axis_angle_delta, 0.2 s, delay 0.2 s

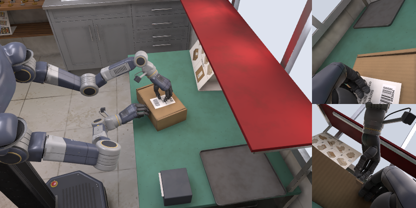R 572 52 53, 80 14 -59, 58 10 81, 21, tips 15 28 124, 21 64 126, 4 64 125, -12 65 122, -27 67 109. L 682 78 99, 1 0 -100, -76 65 -1, 14, tips 14 -33 124, 21 -63 126, 4 -62 126, -13 -61 122, -28 -63 109. Base. Camera 397 -779 982, 20 67 -72, 96 -29 -1

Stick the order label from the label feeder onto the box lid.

right position: 0.1 0.0 -0.1; rotation: -0.20 0.97 0.13 0.1; gripper: 2.1; thumb: 0.0 0.1 0.0; index: 0.0 0.1 0.1; middle: -0.1 0.1 0.0; little: -0.1 -0.1 0.0
left position: -4.3 -0.7 -0.7; rotation: 0.26 0.94 -0.24 1.0; gripper: 1.4; thumb: 0.0 0.0 0.0; index: 0.0 0.1 0.0; middle: 0.0 0.0 0.0; ring: 0.0 0.1 -0.1; little: 0.0 0.0 0.0
base: 0.0 0.0 0.0
